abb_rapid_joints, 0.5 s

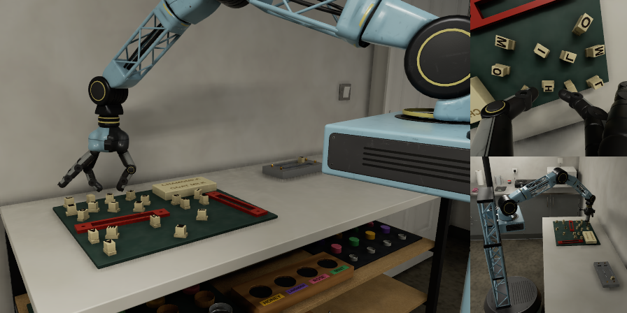R joints -9 63 7 68 -6 47 -38, 889 190 67, 3 3 -100, 59 81 4, 37, tips 0 -32 176, 30 124 157, 0 29 178, -30 124 157. Torso joints 667. Base. Camera -106 765 395, 64 -74 -21, -75 -66 2
MoveAbsJ [-8.8,63.3,6.6,67.9,-5.9,47.1,-38.4], vmax, fine, tool0;
g_MoveTo 37.5;
Set_thumb [0.0,-31.5,175.8];
Set_index [30.3,124.4,157.3];
Set_middle [0.0,29.2,178.0];
Set_ring [-30.3,124.3,157.0];
Set_torso [666.5];
Set_base [0.0,0.0,0.0];

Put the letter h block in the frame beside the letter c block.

MoveAbsJ [-8.3,64.8,7.4,67.5,-6.2,45.8,-40.4], vmax, fine, tool0;
g_MoveTo 27.8;
Set_thumb [0.0,-26.5,175.8];
Set_index [30.3,123.7,157.6];
Set_middle [0.0,24.2,178.0];
Set_ring [-30.3,124.3,156.8];
